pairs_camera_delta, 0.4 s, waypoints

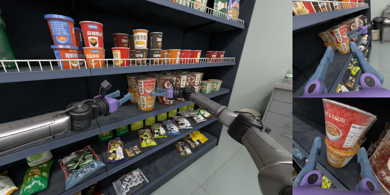R 64 -36 766, -90 -6 44, 43 -30 85, 100. L -109 -10 520, 43 -32 84, 90 21 -38, 45. Camera 357, 0 -94 -34

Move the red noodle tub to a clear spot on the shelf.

R: position x=-6 y=+1 z=+3 rotation rx=+0.0 ry=-0.1 rz=+0.3 | L: position x=+2 y=-3 z=+8 rotation rx=-2.4 ry=-3.4 rz=-4.6
